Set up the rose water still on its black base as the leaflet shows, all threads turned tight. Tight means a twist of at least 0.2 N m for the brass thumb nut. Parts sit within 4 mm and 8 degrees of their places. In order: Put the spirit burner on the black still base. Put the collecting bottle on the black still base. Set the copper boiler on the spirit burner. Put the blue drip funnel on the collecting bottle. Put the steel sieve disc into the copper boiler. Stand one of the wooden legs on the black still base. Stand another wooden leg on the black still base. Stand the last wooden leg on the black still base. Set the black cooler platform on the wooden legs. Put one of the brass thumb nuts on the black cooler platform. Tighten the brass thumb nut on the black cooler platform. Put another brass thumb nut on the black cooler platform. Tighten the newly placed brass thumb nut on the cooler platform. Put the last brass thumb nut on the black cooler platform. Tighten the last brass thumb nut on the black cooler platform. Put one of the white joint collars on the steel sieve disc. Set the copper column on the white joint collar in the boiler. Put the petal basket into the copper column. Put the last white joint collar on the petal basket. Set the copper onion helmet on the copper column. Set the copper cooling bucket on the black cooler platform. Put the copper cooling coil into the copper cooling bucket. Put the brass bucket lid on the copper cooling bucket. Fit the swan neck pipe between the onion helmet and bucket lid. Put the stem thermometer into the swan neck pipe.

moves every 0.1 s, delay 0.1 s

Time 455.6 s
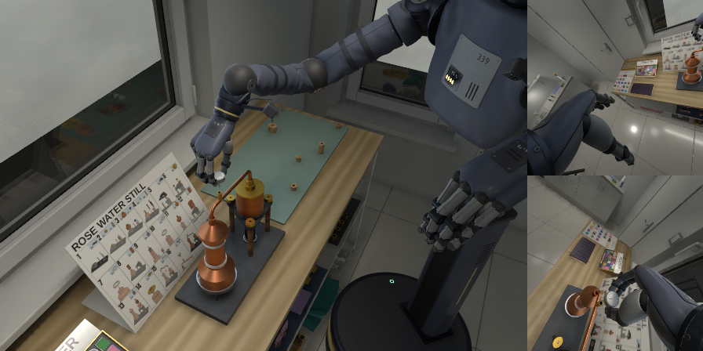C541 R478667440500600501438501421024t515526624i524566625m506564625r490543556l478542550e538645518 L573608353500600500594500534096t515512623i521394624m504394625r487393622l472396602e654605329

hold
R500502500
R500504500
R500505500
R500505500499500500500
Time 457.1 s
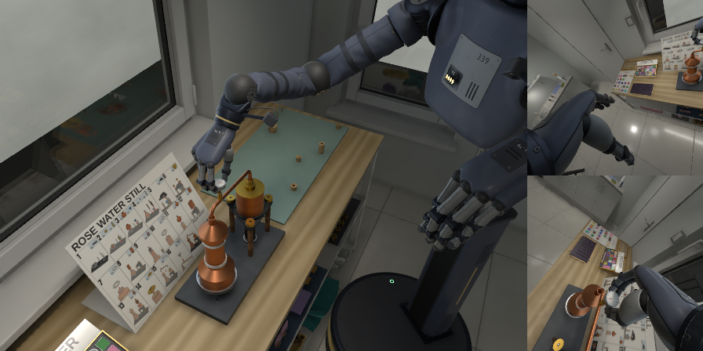C541 R478673440500600499438500421024t515526624i524566625m507564625r490543556l478542550e540648519 L573608353500600500594500534096t515512623i521394624m504394625r487393622l472396602e654605329

R500506500
R500506500
R500505500
R500505500
R500504500
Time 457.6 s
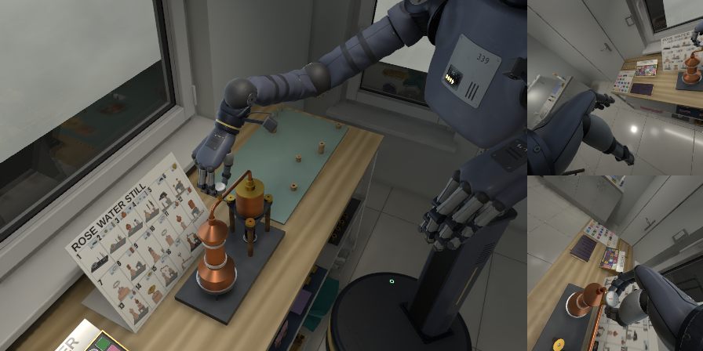C541 R478676440500600499438500421024t515526624i524566625m507564625r490543556l478542550e541649519 L573608353500600500594500534096t515512623i521394624m504394625r487393622l472396602e654605329

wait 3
Rt501508498i499495499m500497499
Rt500501500i500500501m500500501
Rt500499500i500502500m500501500
Rt500498500i500503500m500503500
Rt500497500i500504499m500504499
Rt500493500i500507500m500509500r500499502l500499501
